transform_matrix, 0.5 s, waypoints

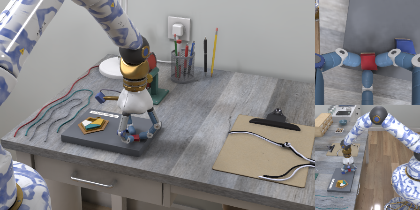R 549 -130 782, 0 0 -100, 95 -31 0, 23, tips 0 -20 133, 18 11 133, -15 9 132. Base. Camera -585 -537 1483, 86 26 -45, 30 -95 1
matrix: 0.305 0.952 0.003 0.549 0.952 -0.305 0.000 -0.130 0.001 0.003 -1.000 0.782; gripper: 0.023; thumb: 0.000 -0.020 0.133; index: 0.018 0.011 0.133; middle: -0.015 0.009 0.132
base: 0.000 0.000 0.000

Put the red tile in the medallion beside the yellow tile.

matrix: 0.318 0.948 0.003 0.551 0.948 -0.318 0.000 -0.125 0.001 0.003 -1.000 0.797; gripper: 0.008; thumb: 0.000 -0.017 0.131; index: 0.015 0.007 0.131; middle: -0.014 0.009 0.132
